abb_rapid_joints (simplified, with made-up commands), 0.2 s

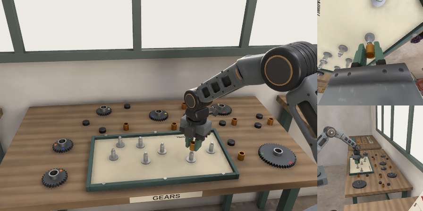R joints -10 40 94 0 47 71, 549 86 84, 0 0 -100, -88 -48 0, 23. Torso joints 535. Base. Camera -113 548 710, 78 -38 -51, -42 -91 2
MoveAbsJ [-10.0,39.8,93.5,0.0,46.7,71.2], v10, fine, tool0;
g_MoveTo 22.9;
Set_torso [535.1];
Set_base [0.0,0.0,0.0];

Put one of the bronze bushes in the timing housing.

MoveAbsJ [-10.1,41.6,93.1,0.1,45.5,71.2], v80, fine, tool0;
g_MoveTo 0.3;
